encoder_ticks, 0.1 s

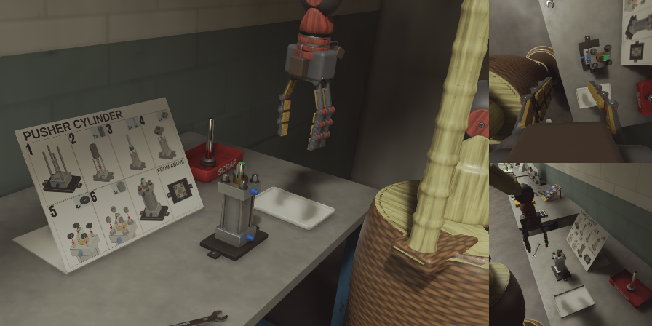R joints -31 -21 30 124 0 46 -70, 316 172 290, 1 1 -100, 98 18 1, 79. Torso joints 265. Base. Camera -470 909 641, 74 -56 -37, -58 -81 9
1698,1808,2392,3455,2049,2573,1253,79,265,0,0,2048

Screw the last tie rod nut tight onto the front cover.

1699,1810,2392,3454,2051,2574,1251,100,265,0,0,2048
